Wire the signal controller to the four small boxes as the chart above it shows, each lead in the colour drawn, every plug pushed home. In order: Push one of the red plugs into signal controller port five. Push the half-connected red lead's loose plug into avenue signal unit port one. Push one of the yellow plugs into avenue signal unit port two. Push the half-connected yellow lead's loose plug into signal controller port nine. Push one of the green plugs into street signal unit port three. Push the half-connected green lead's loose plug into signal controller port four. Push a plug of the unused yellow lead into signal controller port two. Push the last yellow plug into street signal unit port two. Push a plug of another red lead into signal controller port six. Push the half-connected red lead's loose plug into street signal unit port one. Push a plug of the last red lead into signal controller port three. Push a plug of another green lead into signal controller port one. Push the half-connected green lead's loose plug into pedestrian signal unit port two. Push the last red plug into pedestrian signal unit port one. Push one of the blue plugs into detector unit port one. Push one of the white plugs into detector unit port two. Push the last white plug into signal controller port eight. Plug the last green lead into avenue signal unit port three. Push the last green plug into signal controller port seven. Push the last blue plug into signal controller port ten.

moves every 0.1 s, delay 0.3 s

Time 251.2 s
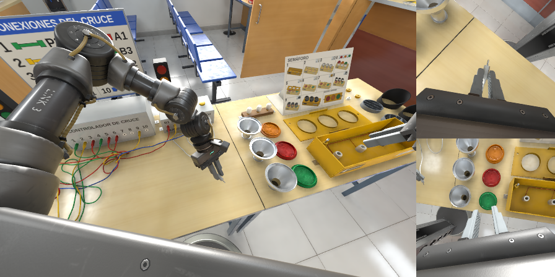C551 R609582312476591534582500558026e656524235 L507634314542584465436500423012e425540341

L451500525500457500500
L448500525500457500500
L447500525500457500500e447510467
L447500525500457500500e454511468
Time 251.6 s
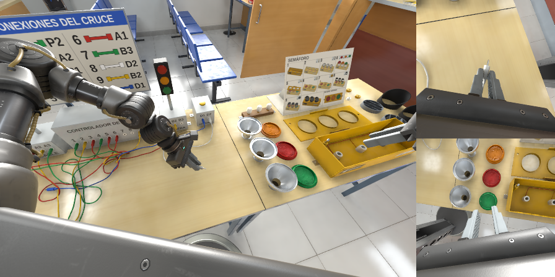C551 R609582312476591534582500558026e656524235 L487633325555583496492500400012e394545332

L447500525500457501500
L446499525500457501500
L445500524500457501500
L445500523501457501500e489499488
